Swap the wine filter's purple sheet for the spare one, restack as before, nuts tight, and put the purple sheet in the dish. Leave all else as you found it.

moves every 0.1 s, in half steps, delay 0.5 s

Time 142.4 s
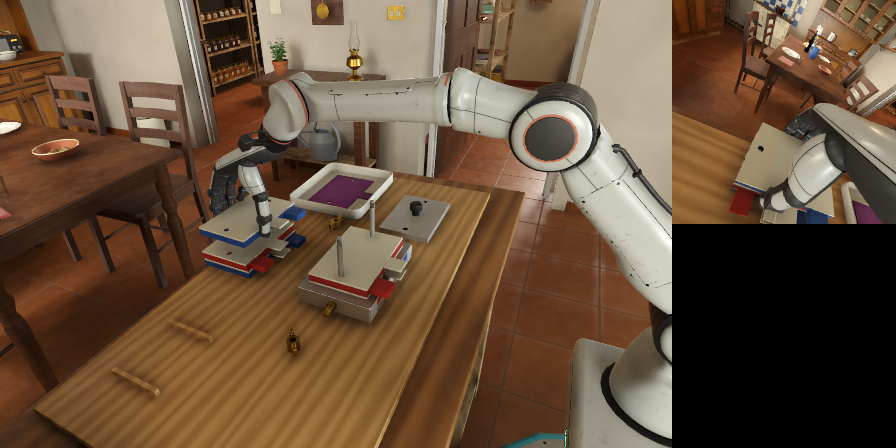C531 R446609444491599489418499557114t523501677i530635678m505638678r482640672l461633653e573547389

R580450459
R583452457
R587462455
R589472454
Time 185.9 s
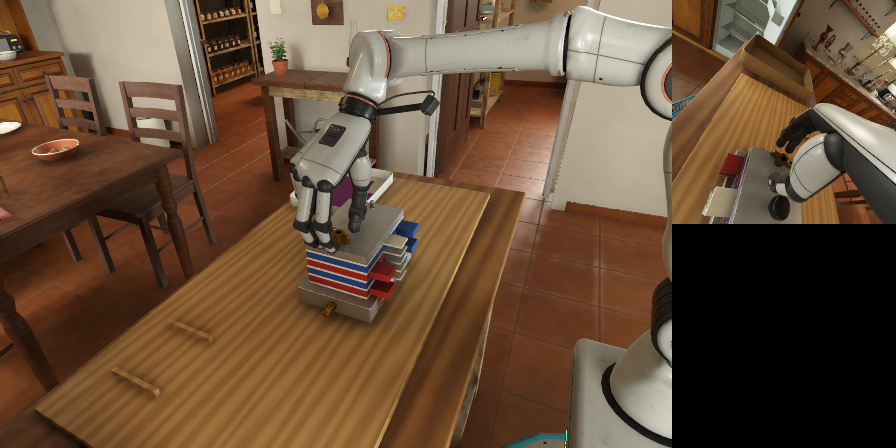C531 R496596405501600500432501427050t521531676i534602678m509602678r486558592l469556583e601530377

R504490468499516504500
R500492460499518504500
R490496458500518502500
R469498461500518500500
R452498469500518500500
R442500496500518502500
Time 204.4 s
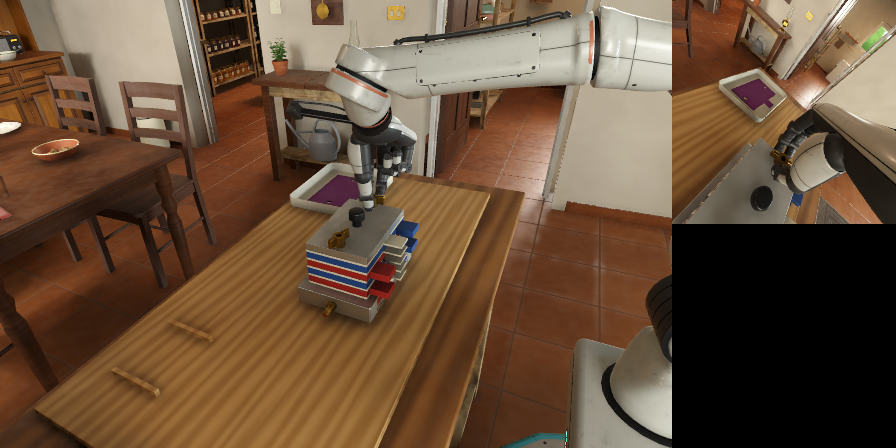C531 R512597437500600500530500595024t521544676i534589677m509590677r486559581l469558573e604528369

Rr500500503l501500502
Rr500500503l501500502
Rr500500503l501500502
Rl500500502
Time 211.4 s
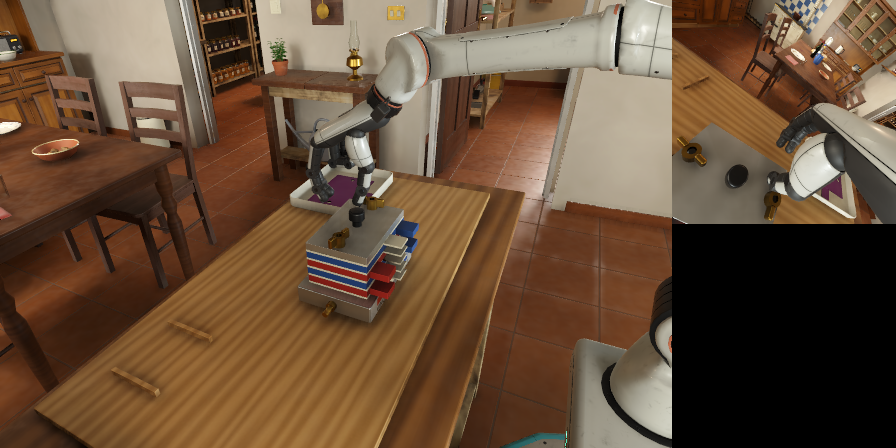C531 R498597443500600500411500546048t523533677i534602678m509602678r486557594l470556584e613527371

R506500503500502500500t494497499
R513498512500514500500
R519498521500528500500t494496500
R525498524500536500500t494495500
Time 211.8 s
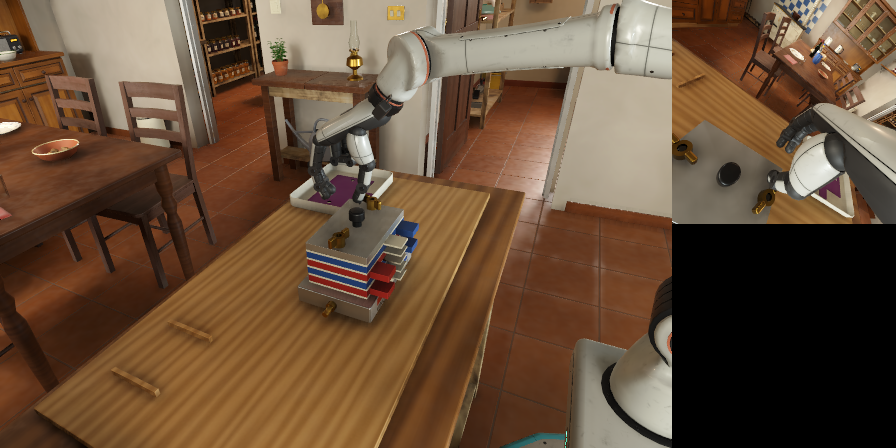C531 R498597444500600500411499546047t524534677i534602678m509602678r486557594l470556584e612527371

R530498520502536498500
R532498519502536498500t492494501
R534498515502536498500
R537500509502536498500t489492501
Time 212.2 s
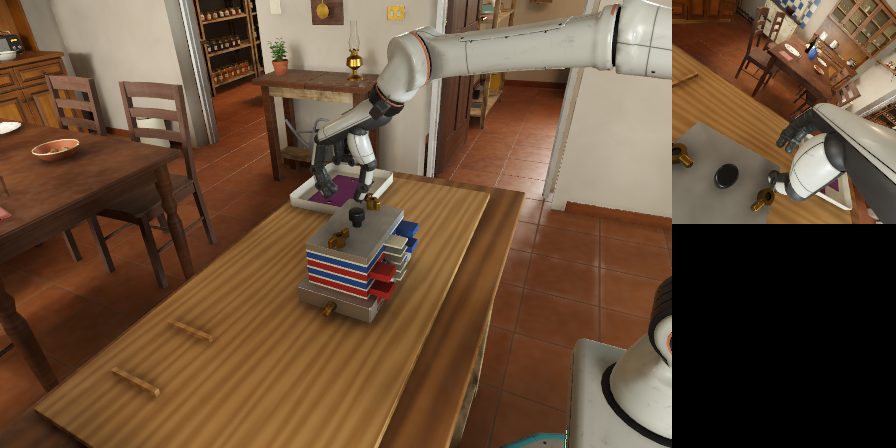C531 R500597447499600500417500556047t523534676i534602678m509602678r486557594l470556584e613526371

R538500505500532498500t487490501
R528500504500518498500t485488501
Rt483485500
R514502500t482484500
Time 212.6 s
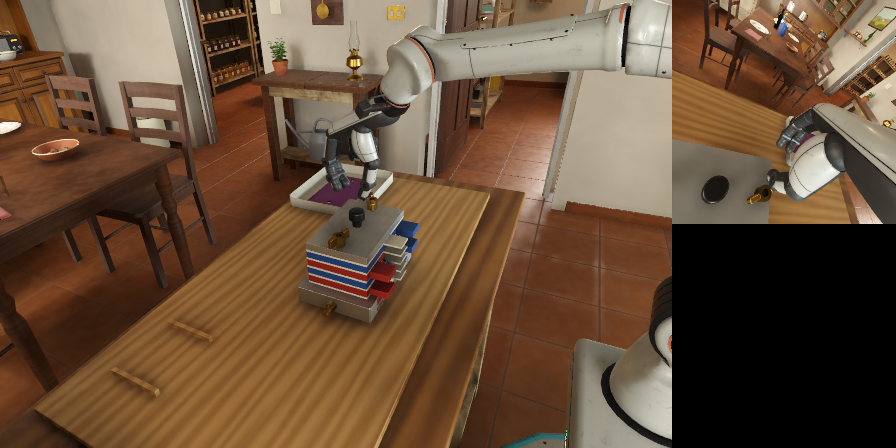C531 R505597450499600500437499578045t526536676i534602678m509602678r486557594l470556584e615526369

Rt480483500
Rt479482500
Rt478480500
Rt478479499
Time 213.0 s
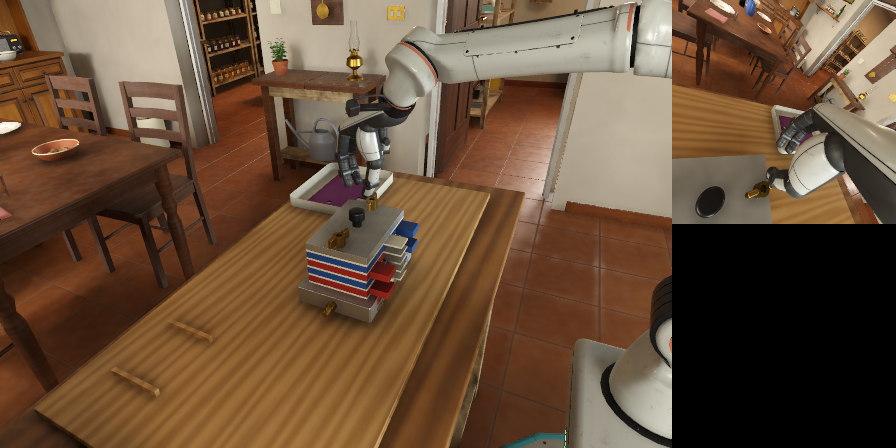C531 R508596451499600501451499587043t528538676i534602678m509602678r486557594l470556584e616526367

Rt477478499
Rt477478499
Rt477478499
R498502500t476477498
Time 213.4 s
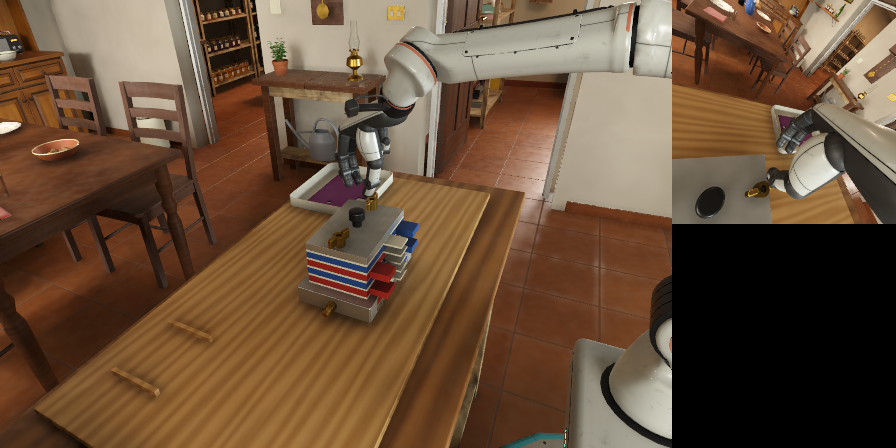C531 R508596451499600501451499587044t526537676i534602678m509602678r486557594l470556584e616526368

R477500503t476476498
R477486503t480478498
R494466499t487484499
R509442491t493488499
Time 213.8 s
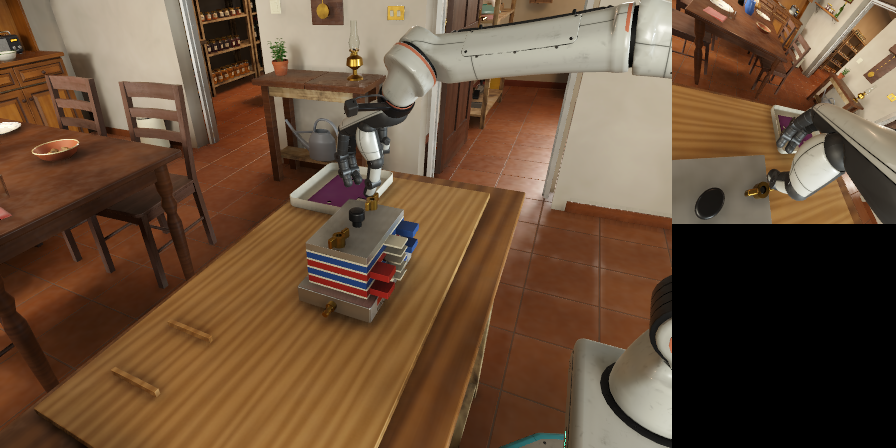C531 R508596451499600501452499587046t524535676i534602678m509602678r486557594l470556584e616526368

R518430484t498490499i500504500m500504500
R524432475500490500500t515503502i500510500m500509500
R533448466500478500500t518502502i500514500m500514500
R547452454500468500500t516499502i500516500m500516500
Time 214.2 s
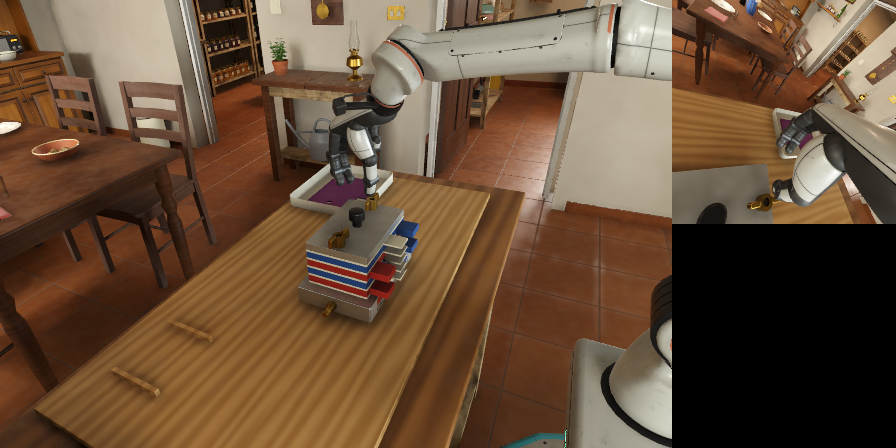C531 R504593452500600501450499587061t505520675i534602678m509602678r486557594l470556584e612527370

R558450443498466500500
R565446438498466500500t502497500
R567446439498464498500
R563448440498466498500
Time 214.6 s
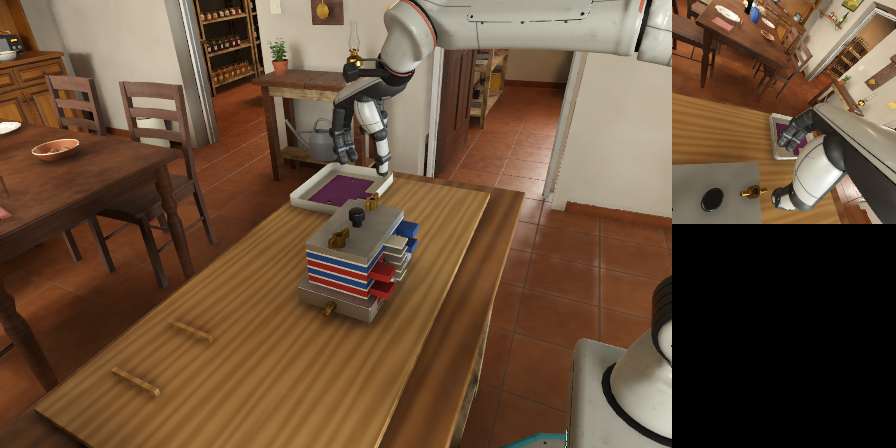C531 R509580447500600501443499582076t514514677i534611678m509611678r486557594l470556584e618526366

R561450442498468500500
R549460452496474497500
R535472466496482497500
R519486482496490497500
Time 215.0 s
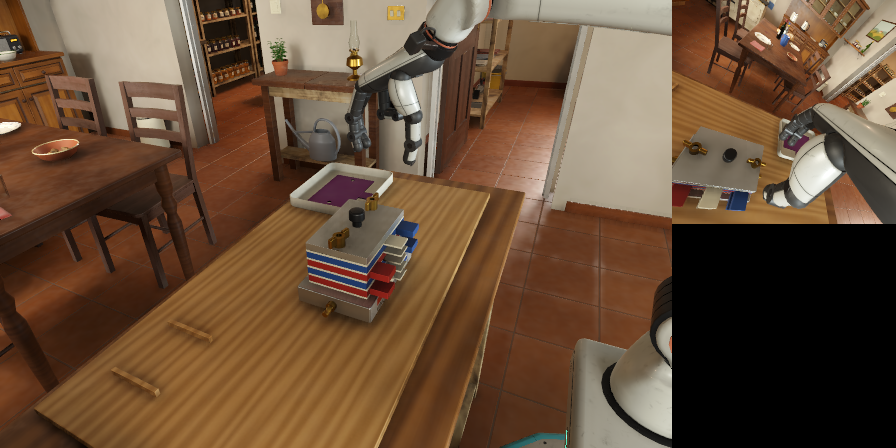C531 R520570436499600502426498567090t521511677i534622678m509622678r486557594l470556584e629525358

hold
hold
R500500502
R500498500500500500500
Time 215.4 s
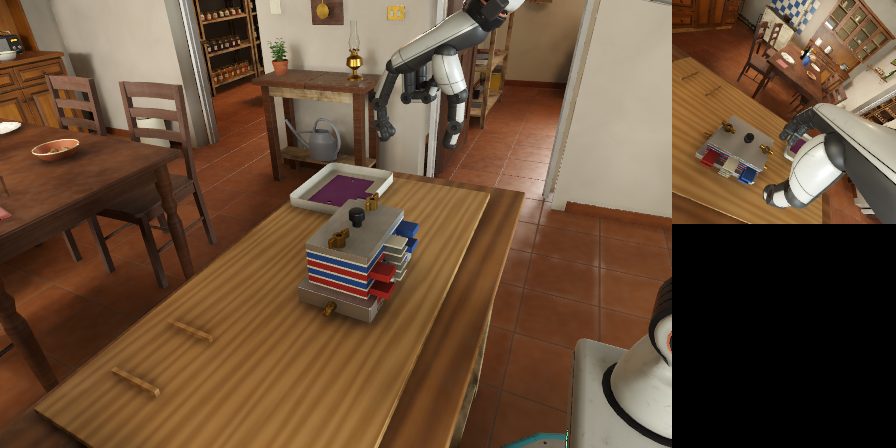C531 R532560423499600502412498548090t521511677i534622678m509622678r486557594l470556584e640528349

hold
hold
hold
hold
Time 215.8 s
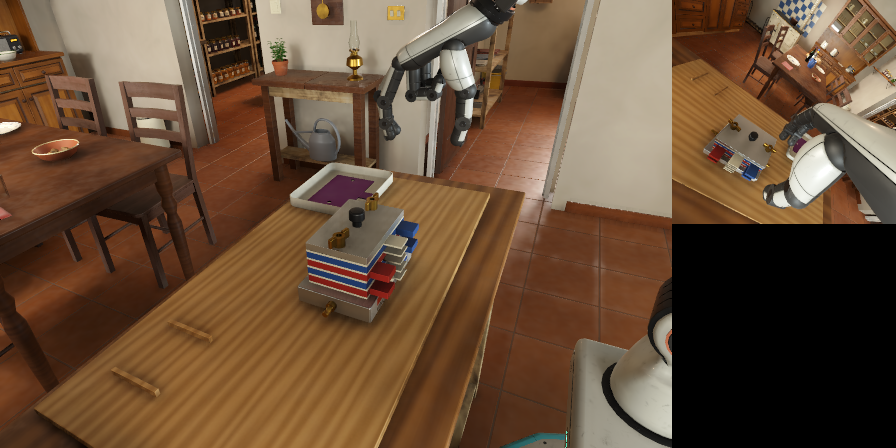C531 R533559423500600501411500546090t521511677i534622678m509622678r486557594l470556584e640528349

hold
hold
hold
hold
hold
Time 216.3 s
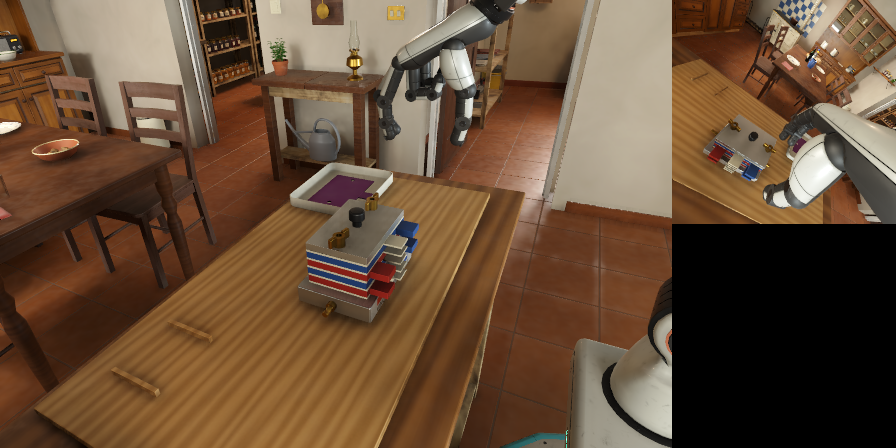C531 R533559422500600501411500546090t521511677i534622678m509622678r486557594l470556584e640528349

hold
hold
hold
hold
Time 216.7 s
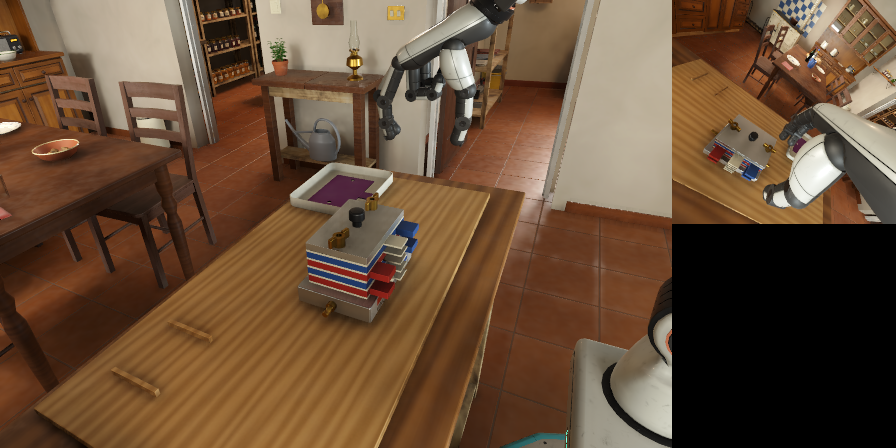C531 R533559422500600501411500546090t521511677i534622678m509622678r486557594l470556584e640528349

done
